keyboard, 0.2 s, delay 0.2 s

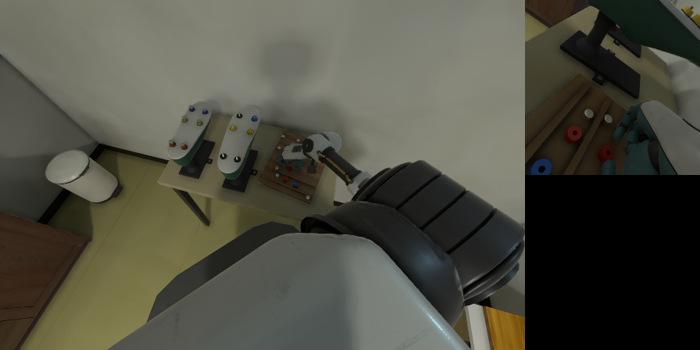R 111 761 454, 0 100 0, -93 0 38, 16, tips 17 25 107, 17 68 108, 6 44 74, -10 40 66, -21 39 59. Base. Head -33 61. Camera 785, 0 88 48, 100 0 0

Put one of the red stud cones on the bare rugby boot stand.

> f7 w1 x1
